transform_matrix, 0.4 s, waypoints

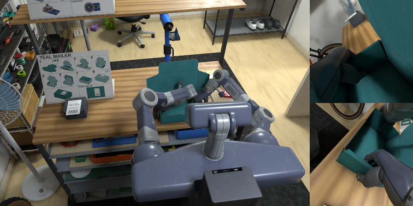R 566 -135 892, 1 -10 -99, -4 99 -10, 11, tips 15 40 123, 20 66 124, 4 67 124, -13 66 121, -27 69 109. L 565 110 893, 11 21 -97, -4 -98 -21, 3, tips 14 -39 124, 19 -58 125, 4 -57 125, -12 -57 122, -28 -58 109. Base. Camera -390 225 1926, 70 -6 -71, -11 -99 -2
right matrix: -0.999 -0.038 0.008 0.566 -0.039 0.994 -0.104 -0.135 -0.004 -0.105 -0.994 0.892; gripper: 0.011; thumb: 0.015 0.040 0.123; index: 0.020 0.066 0.124; middle: 0.004 0.067 0.124; ring: -0.013 0.066 0.121; little: -0.027 0.069 0.109
left matrix: 0.993 -0.042 0.115 0.565 -0.065 -0.976 0.207 0.110 0.103 -0.213 -0.972 0.893; gripper: 0.003; thumb: 0.014 -0.039 0.124; index: 0.019 -0.058 0.125; middle: 0.004 -0.057 0.125; ring: -0.012 -0.057 0.122; little: -0.028 -0.058 0.109
base: 0.000 0.000 0.000

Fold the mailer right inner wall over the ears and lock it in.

right matrix: -0.999 -0.039 0.006 0.566 -0.039 0.994 -0.101 -0.134 -0.003 -0.101 -0.995 0.891; gripper: 0.000; thumb: 0.019 0.067 0.109; index: 0.020 0.057 0.122; middle: 0.004 0.065 0.123; ring: -0.012 0.064 0.120; little: -0.027 0.068 0.109
left matrix: 0.993 -0.040 0.114 0.564 -0.062 -0.977 0.204 0.106 0.103 -0.209 -0.972 0.892; gripper: 0.000; thumb: 0.015 -0.067 0.111; index: 0.020 -0.039 0.117; middle: 0.004 -0.049 0.121; ring: -0.012 -0.050 0.119; little: -0.027 -0.054 0.108
